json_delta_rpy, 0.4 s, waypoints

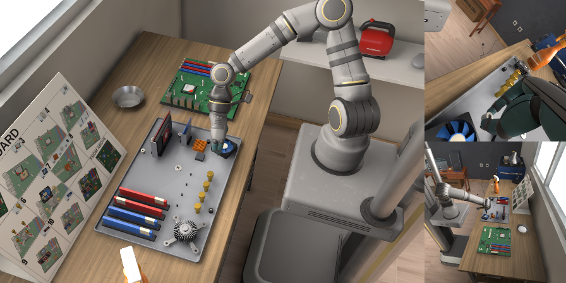R 384 89 46, 0 0 -100, -14 99 0, 1, tips 13 29 105, 13 49 106, 5 37 56. Base. Camera 207 798 926, 18 -63 -76, -95 -31 3

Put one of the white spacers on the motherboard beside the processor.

{"arm": {"position": {"x": 58.8, "y": -117.7, "z": 20.0}, "rotation": {"roll": 0.1, "pitch": -0.1, "yaw": -28.7}, "grip": 0.00, "thumb": {"thumb_x": 0.5, "thumb_y": 6.5, "thumb_z": -1.7}, "index": {"index_x": 1.0, "index_y": -6.6, "index_z": -2.0}, "middle": {"middle_x": -0.1, "middle_y": -0.2, "middle_z": 0.3}}, "base": {"forward": 0.0, "left": 0.1, "turn_left": 0.0}}
